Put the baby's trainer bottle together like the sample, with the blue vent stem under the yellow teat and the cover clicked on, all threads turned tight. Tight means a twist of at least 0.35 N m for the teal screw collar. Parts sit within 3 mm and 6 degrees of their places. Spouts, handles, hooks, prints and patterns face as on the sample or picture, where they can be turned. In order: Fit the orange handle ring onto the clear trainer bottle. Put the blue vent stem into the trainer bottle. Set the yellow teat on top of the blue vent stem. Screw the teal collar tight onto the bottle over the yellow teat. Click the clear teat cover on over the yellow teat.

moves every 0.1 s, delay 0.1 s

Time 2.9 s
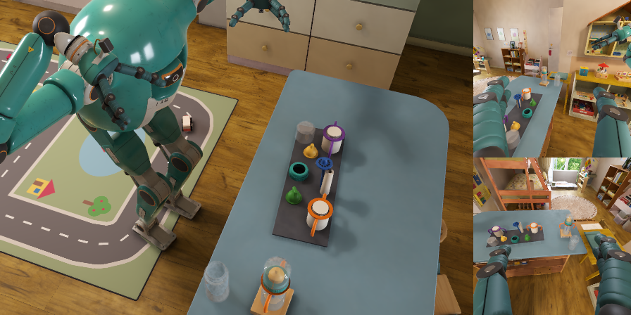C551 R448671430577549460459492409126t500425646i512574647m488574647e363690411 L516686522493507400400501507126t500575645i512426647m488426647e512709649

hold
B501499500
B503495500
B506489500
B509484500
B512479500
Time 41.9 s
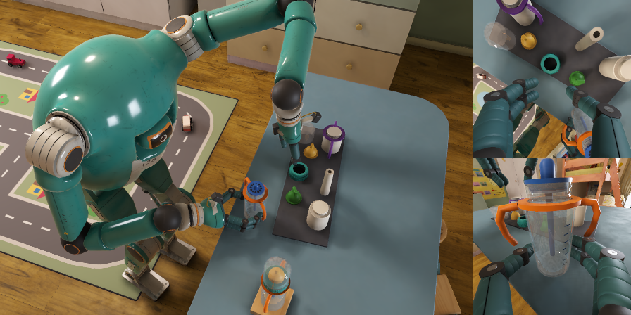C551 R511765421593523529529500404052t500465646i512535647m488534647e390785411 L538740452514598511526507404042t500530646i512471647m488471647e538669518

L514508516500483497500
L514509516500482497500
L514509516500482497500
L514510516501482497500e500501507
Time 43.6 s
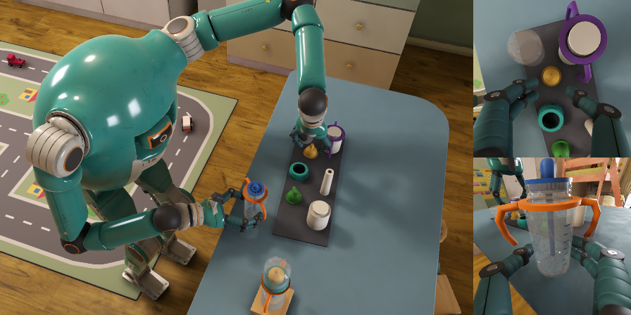C551 R511765421593523529529500404052t500465646i512535647m488534647e389785411 L555757472513597523585501448042t500530646i512471647m488471647e540676528

L501510503
L503515504
L504516505499501500500
L504516505
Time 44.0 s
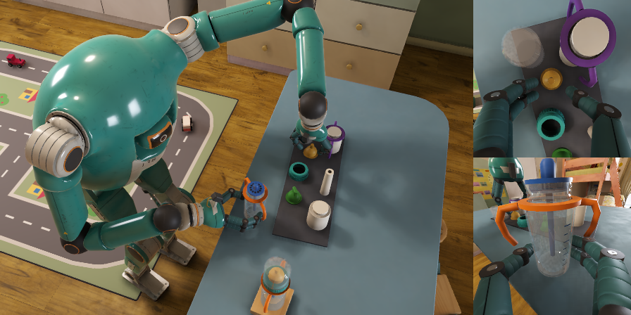C551 R511765421593523529529500404052t500465646i512535647m488534647e389785411 L556761473513597523585501447042t500530646i512471647m488471647e541678529

L503514506500501500500e501504500
L503510505e500500499
L502507503e500500500
L501504502e501504500
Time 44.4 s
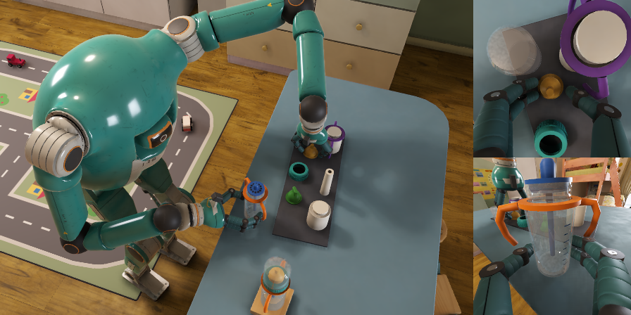C551 R511765421593523529529500404052t500465646i512535647m488534647e389784411 L557767475513597522584501446042t500530646i512471647m488471647e541679530

L501502502e500501501
Le500501502
hold
hold
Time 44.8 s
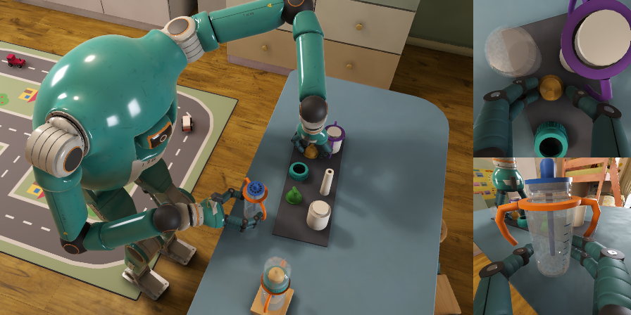C551 R511765421593523529529500404052t500465646i512535647m488534647e389785411 L557767476513597522584501446042t500530646i512471647m488471646e541680530

Lt500495500i500504500m500504501
Li500505500
Lt500494500i500505500m500505500
Lt500494500i500505500m500505500
Lt500494500i500505500m500506500
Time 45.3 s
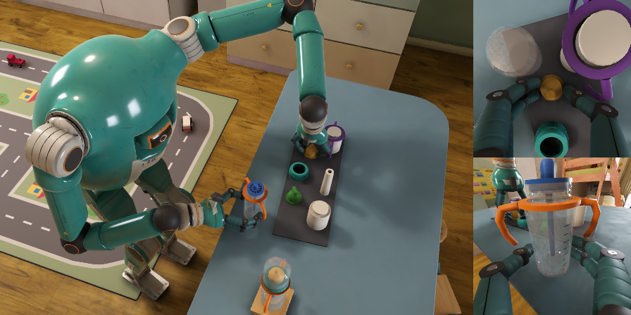C551 R511765421593523529529500404052t500465646i512535647m488534647e389785411 L557767476512597522584501446035t500526646i512475647m488472647e541680530

Lt500494500i500505500
Lt500500499i500501500
L502503500i500500499m500506499
Lt500501499
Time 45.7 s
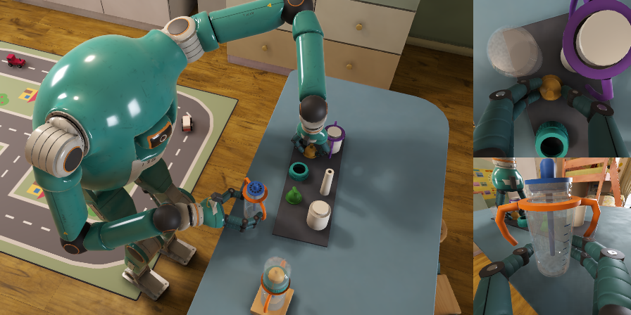C551 R511765421593523529529500404052t500465646i512535647m488534647e389785411 L557767476512597522584502446030t500522646i512476647m488473647e541680530

hold
Lm500506500
hold
hold
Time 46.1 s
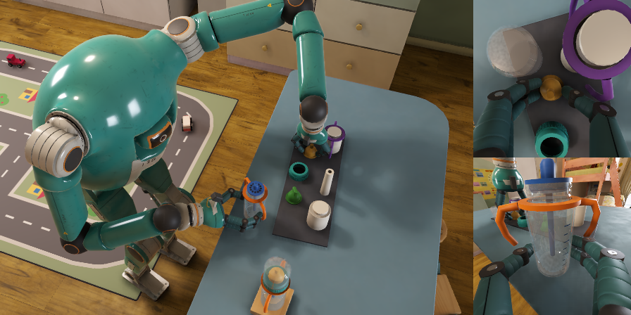C551 R511765421593523529529500404052t500465646i512535647m488534647e389785411 L557767476512597522584502446032t500523645i512476646m488473647e541680530

Lt500499500m500502499
Lt500495499i500503500m500505499
Lt500492498i500506499m500507498
Li500507498m500509498
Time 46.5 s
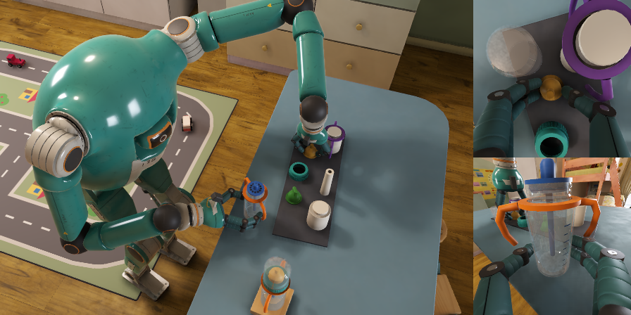C551 R511765421593523529529500404052t500465646i512535647m488534647e389785411 L557767476512597522584502446031t500522645i512476646m488472647e541680530

Lt500493498i500508498m500510498
Li500509498m500508499
Li500508498
hold
L501501500
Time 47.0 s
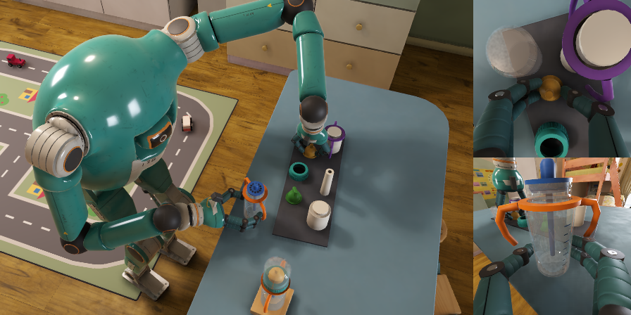C551 R511765421593523529529500404052t500465646i512535647m488534647e389785411 L557767476512597522584502446028t500520645i512477647m488474646e541680530

L501496499
L500491498
L497486496t500494498i500507498m500506499
L496484494t500496499i500506499m500504499
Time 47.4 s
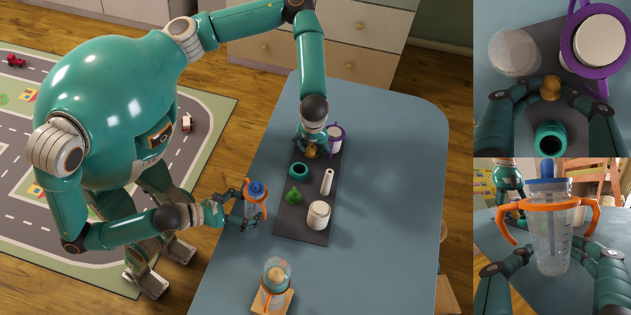C551 R511765421593523529529500404052t500465646i512535647m488534647e389785411 L558765475513597522584501446027t500520645i512477646m488475647e541679530

L497487495
L498492497
L499496498
hold
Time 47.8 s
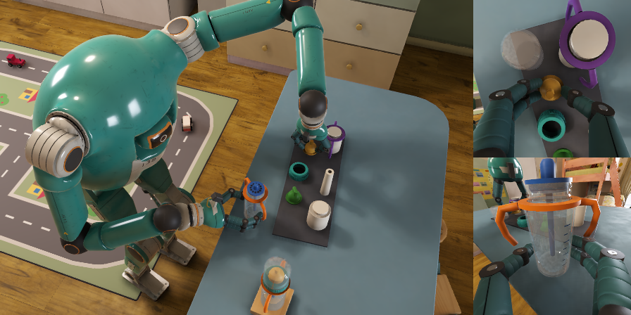C551 R511765421593523529529500404052t500465646i512535647m488534647e389785411 L556760473513597522584501446028t500521645i512477647m488475647e541677530

hold
hold
L500493500
L498485497
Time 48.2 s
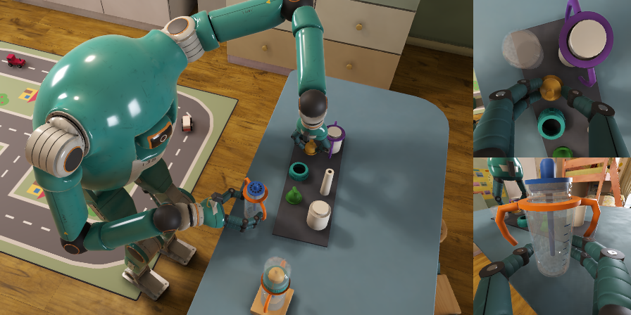C551 R511765421593523529529500404052t500465646i512535647m488534647e389785411 L556759473513597522584501446028t500521645i512477647m488475647e541677530

L491478489
L482474480500501500500
L476473472e497485478
L472475467500502501500e496485469
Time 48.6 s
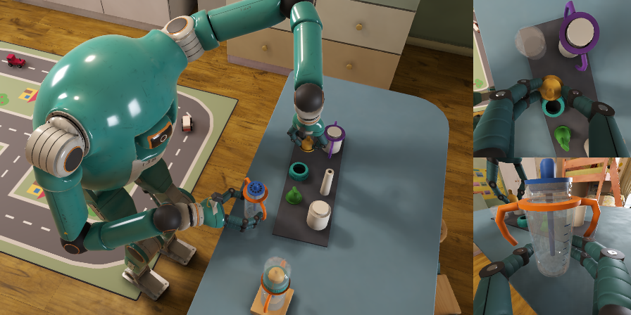C551 R511765421593523529529500404052t500465646i512535647m488534647e389785411 L551749467513597522584501446028t500521645i512477647m488475647e540673527

L471476464e495486467
L470478463500501500500e494488466
L469478464499502500500e492489465
L469480464e490490465
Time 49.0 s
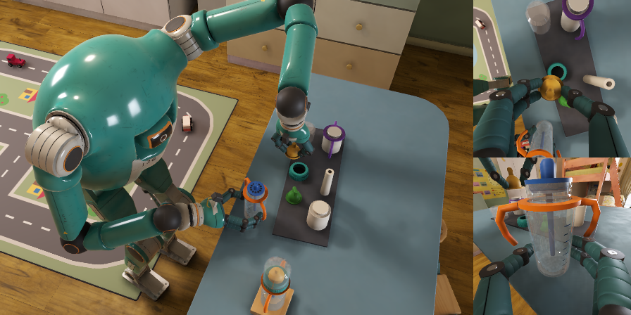C551 R511765421593523529529500404052t500465646i512535647m488534647e389784411 L537739451513597521583501444028t500521645i512477647m488475647e537667513

L469480464500502501500e487489464
L469480463
L470482463499501501500
L470485464499502501500
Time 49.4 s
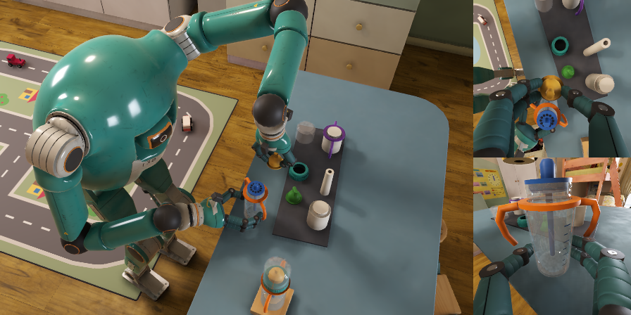C551 R511765421593523529529500404052t500465646i512535647m488534647e390785411 L523730435513597521581502441028t500521645i512477647m488475647e532662497

L474492468
L478500473499501500500
L487506485499501500500
L496509495
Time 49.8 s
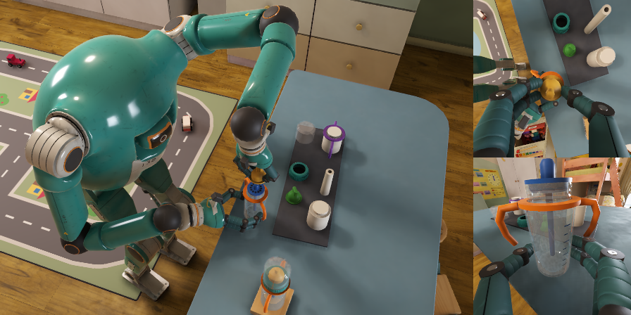C551 R511765421593523529529500404052t500465646i512535647m488534647e390785411 L513727421512597520580502440028t500521645i512477647m488475647e525662482

L500508500
L501504500
hold
L500500500
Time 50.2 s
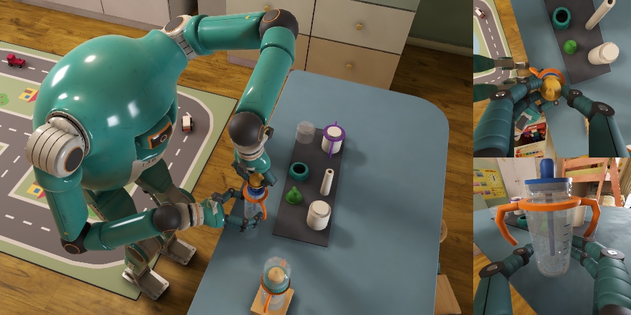C551 R511765421593523529529500404052t500465646i512535647m488534647e390785411 L512730421512597519580502440028t500521645i512477647m488475647e525663481

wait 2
L500503501
L500506502
L500506502
L500505501
